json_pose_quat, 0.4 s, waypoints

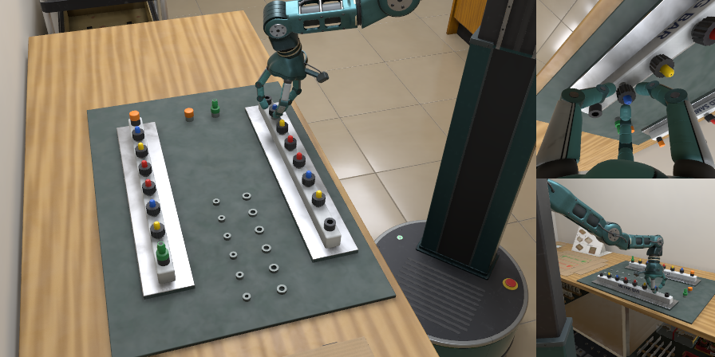R 338 -457 945, 25 -13 -96, 90 -33 28, 35, tips 0 -26 152, 22 13 152, -23 13 153. Base. Camera 1406 199 1804, -64 -40 -66, -54 84 0
{"arm": {"position": [0.338, -0.457, 0.945], "rotation": [0.127, 0.812, 0.566, 0.066], "gripper": 0.035, "thumb": [0.000, -0.026, 0.152], "index": [0.022, 0.013, 0.152], "middle": [-0.023, 0.013, 0.153]}, "base": [0.000, 0.000, 0.000]}

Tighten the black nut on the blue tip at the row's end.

{"arm": {"position": [0.340, -0.457, 0.945], "rotation": [0.065, 0.455, 0.886, 0.065], "middle": [-0.024, 0.013, 0.153]}}
